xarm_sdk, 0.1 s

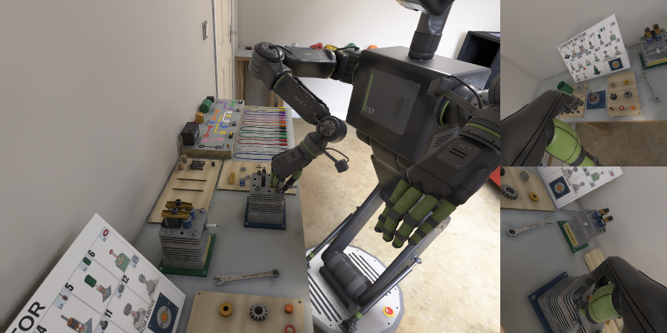R 407 -18 131, -1 -25 -97, 99 -10 2, 1, tips 15 35 124, 16 58 126, 7 44 69, -10 40 61, -21 40 55. L 405 345 338, 0 0 -100, -100 0 0, 96, tips 15 12 123, 21 -106 124, 4 -106 125, -13 -107 122, -28 -104 102. Base. Camera 780 530 652, -36 -74 -56, -90 43 2
right.set_servo_cartesian([407.2, -17.8, 131.2, 179.0, 14.4, 84.1])
right.set_gripper_position(10)
right.move_thumb(14.6, 34.9, 124.2)
right.move_index(15.8, 58.3, 125.6)
right.move_middle(6.6, 43.6, 69.1)
right.move_ring(-9.6, 40.1, 60.8)
right.move_little(-20.9, 40.1, 54.9)
left.set_servo_cartesian([405.1, 345.3, 338.4, 179.8, -0.1, -89.9])
left.set_gripper_position(850)
left.move_thumb(15.0, 12.0, 123.1)
left.move_index(21.1, -105.7, 124.2)
left.move_middle(4.0, -106.2, 125.3)
left.move_ring(-12.6, -106.9, 121.5)
left.move_little(-28.2, -104.4, 102.2)
base.move(0.0, 0.0, 0.0)

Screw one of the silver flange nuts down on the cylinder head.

right.set_servo_cartesian([406.8, -17.8, 131.2, 179.0, 15.0, 57.1])
right.set_gripper_position(3)
right.move_thumb(15.6, 42.3, 122.1)
right.move_index(16.7, 50.7, 122.7)
right.move_middle(6.6, 43.6, 66.1)
right.move_ring(-9.7, 40.3, 58.5)
right.move_little(-20.8, 40.1, 53.4)
left.set_servo_cartesian([405.0, 344.6, 338.8, 179.8, -0.1, -90.0])
base.move(-0.1, 0.0, 0.0)
